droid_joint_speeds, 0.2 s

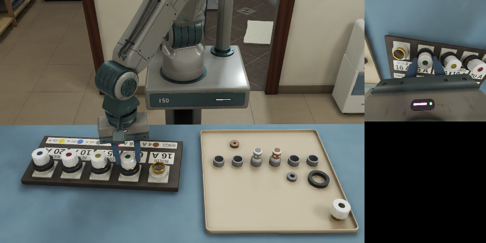R joints -17 34 -45 108 31 50 -52, 517 -143 79, 0 -1 -100, 15 -99 1, 37. Torso joints 472. Base. Camera 1145 -11 710, -77 0 -64, 1 100 -1

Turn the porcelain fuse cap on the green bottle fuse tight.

[-0.29, 0.19, -0.43, 0.01, 0.35, 0.14, 1.73, 0.73, 0.001, 0.000, 0.000, 0.00]
